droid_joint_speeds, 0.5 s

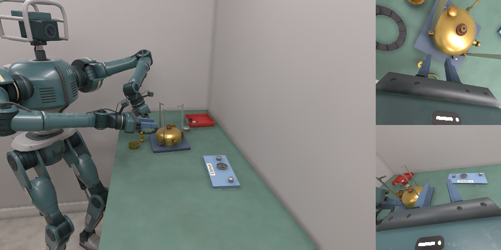R joints 89 25 -103 98 -3 -20 -85, 561 97 203, 58 79 -21, 81 -59 0, 40. L joints 116 51 -125 126 -107 80 136, 419 260 107, 29 28 -92, 86 -50 11, 33. Torso joints 407. Base. Camera 1127 -662 590, -43 82 -38, 88 48 4

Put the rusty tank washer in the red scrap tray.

[0.00, 0.00, 0.00, 0.00, 0.00, 0.00, 0.00, 0.64, -0.32, -0.21, -0.09, -0.13, -0.97, 0.41, -0.14, 0.66, 0.001, 0.000, 0.000, 0.000]
